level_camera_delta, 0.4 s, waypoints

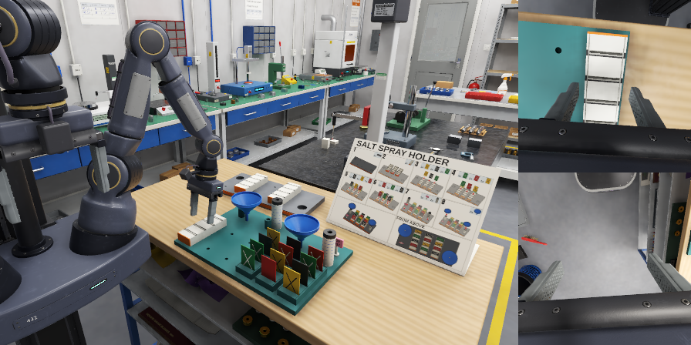R -281 220 431, 0 100 0, 65 0 76, 110. L -175 527 910, -13 98 -16, -77 0 64, 66. Base. Camera 601, 0 39 92, 100 0 0

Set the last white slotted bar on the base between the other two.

R500500500500500500500 L502538499500500500500 B500500500
